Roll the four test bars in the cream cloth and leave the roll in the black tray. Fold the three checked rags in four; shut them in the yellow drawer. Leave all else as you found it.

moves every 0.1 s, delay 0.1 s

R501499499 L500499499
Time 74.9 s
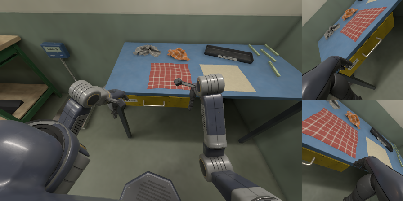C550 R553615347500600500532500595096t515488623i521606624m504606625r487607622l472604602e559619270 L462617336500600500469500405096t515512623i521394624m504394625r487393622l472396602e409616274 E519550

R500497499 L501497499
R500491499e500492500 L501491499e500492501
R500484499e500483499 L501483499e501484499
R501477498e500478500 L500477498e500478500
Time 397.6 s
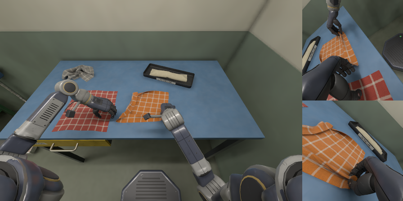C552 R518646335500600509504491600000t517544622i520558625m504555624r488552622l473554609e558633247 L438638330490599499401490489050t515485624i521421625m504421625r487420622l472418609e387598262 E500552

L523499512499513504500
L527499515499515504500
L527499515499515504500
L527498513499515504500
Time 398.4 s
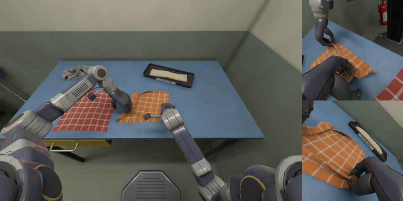C552 R518646335500600509504491600000t517544622i520558625m504555624r488552622l473554609e558633247 L458637342480598502407480531050t515485624i521421625m504421625r487420622l472418609e399589290 E500552

L507510502
L501512500500501500500
L501511499501502500500
L502511500
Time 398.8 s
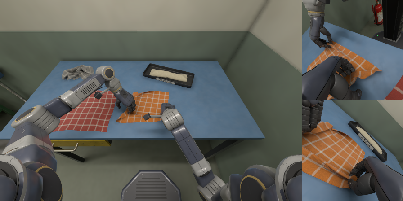C552 R518646335500600509504491600000t517544622i520558625m504555624r488552622l473554609e558633247 L461642344479598503409479537050t515485624i521421625m504421625r487420622l472418609e403589295 E500552

L502511500500501500500
L498506500500500500500
L493502500500498500500
L490502501
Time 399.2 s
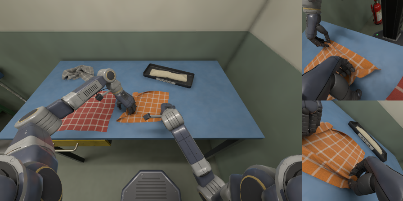C552 R518646335500600509504491600000t517544622i520558625m504555624r488552622l473554609e558633247 L460645344479598503410479537049t515485624i521421625m504421625r487420622l472418609e404591295 E500552

L489502501500498501500
L489502501500497501500i499501500
L488502501500497501500
L488503501501497501500i500505500
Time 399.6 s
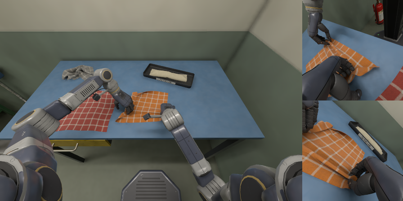C552 R518646335500600509503491600000t517544622i520558625m504555624r488552622l473554609e558633248 L457645345480598502408481534052t515485624i521416625m504420625r487420622l472418609e403591294 E500552

L488503501501497502500i500507500
L487503501500497502500i501510500
L485503502500497502500i501513500e494497496
L485503501500496502500i501512500e494497496
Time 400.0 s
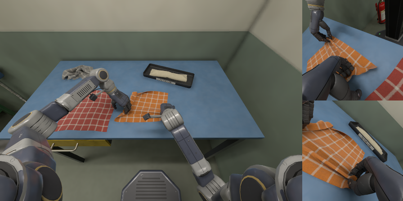C552 R518646335500600509503491600000t517544622i521558625m504555624r488552622l473554609e558633248 L453645346481598501407481530053t515485624i521415625m504420625r487420622l472418609e401591292 E500552

L486503501501496502500i500512500e495498497
L491502500i500502500e497500498
L496502499500499502500
Li500497500
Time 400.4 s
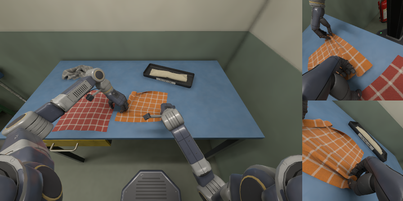C552 R518646336500600509504491600000t517544622i520558625m504555624r488552622l473554609e558633248 L449645346480598501406481527048t515485624i521426625m504420625r487420622l472418609e399590290 E500552

Li500496500m500502501
L497502499
L493502500500498501500i499496500
L489503501500497501500i499496500
L488503501500496501500
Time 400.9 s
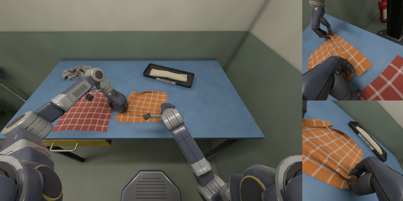C552 R518646336500600509504491600000t517544622i520558625m504555624r488552622l473554609e558633248 L448645346480598500405480526049t515485624i521422625m504421625r487420622l472418609e398590290 E500552

L487503501500496502500
L486503501500496502500
L485503501500495502500
L485504501500495502500i500504500
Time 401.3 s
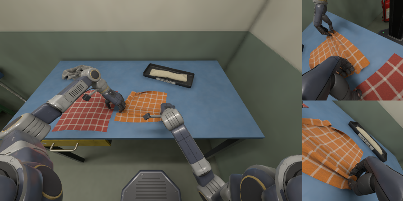C552 R518646336500600509503491600000t517544622i521558625m504555624r488552622l473554609e558633248 L444644347480598499404481521052t515485624i521417625m504419625r487420622l472418609e397591288 E500552

L485503501501495502500i500506500m501504500
L487496499502490500500i500509500
L489489497502485497500i500511500
L494484495503484494500i500504500m500500499e488503479
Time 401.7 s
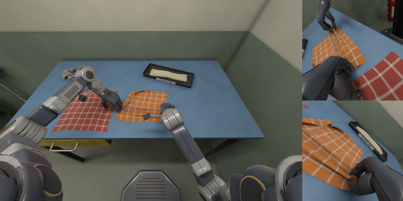C552 R518646336500600509504491600000t517544622i520558625m504555624r488552622l473554609e558633248 L439644347481598498402481511050t515485624i521419625m504422626r487421622l472418609e394591284 E500552

L497483494504484494500i500499500e488503478
L502488493503484495500m499498500
L507493493502483497500
L510496494501483498500
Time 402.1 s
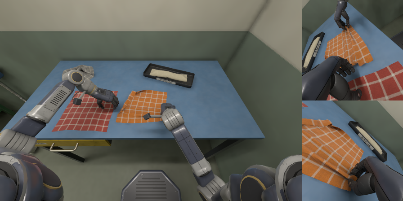C552 R518646335500600509504491600000t517544622i520558625m504555624r488552622l473554609e558633248 L438638345490600499401490486049t515485624i521422625m504422625r487420622l472418609e390594275 E500552

L510497494501484498500
L510497493501485498500
L510497492501484498500
L509497493502484498500e500507485
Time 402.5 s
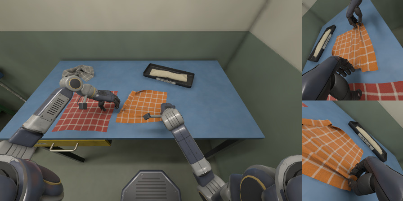C552 R518646335500600509504491600000t517544622i520558625m504555624r488552622l473554609e558633248 L442636342494600499408494461049t515485624i521421625m504421625r487420622l472418609e390599267 E500552

L509496493502484498500
L510496493501484498500
L510497493501484497500
L510497493502484498500
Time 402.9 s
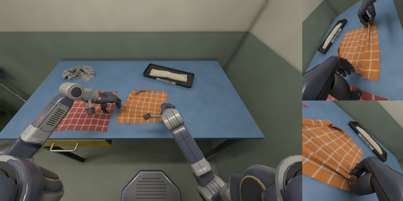C552 R518646335500600509504491600000t517544622i520558625m504555624r488552622l473554609e558633248 L446635340497600500420498440049t515485624i521421625m504421625r487420622l472418609e390603261 E500552

L510496493502484498500
L510496493501484498500
L509497493501485498500
L506498496501491499500
